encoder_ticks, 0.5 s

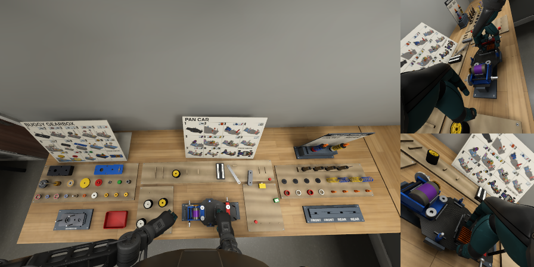R joints -45 33 -53 118 -60 -58 83, 76 -97 51, -1 -1 -100, 100 1 -1, 28, tips 15 17 125, 15 76 125, 7 43 73, -10 40 65. L joints -18 69 -73 135 -33 -36 51, 80 145 111, 0 1 -100, -58 81 1, 17, tips 15 -24 124, 15 -70 125, 6 -43 74, -10 -40 66. Torso joints 656. Base. Head 0 69. Camera 216 0 886, 36 0 -93, 0 -100 0
1541,2419,1449,3385,1370,1388,2988,28,15,17,125,15,76,125,7,43,73,-10,40,65,1845,2836,1220,3587,1678,1636,2623,17,15,-24,124,15,-70,125,6,-43,74,-10,-40,66,656,0,0,2048,2047,2831

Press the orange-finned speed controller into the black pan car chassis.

1540,2425,1457,3427,1391,1374,2952,28,15,17,125,15,77,125,7,44,74,-10,40,66,1845,2836,1220,3587,1678,1636,2623,18,15,-24,124,15,-69,125,6,-43,74,-10,-41,65,656,0,0,2048,2045,2831
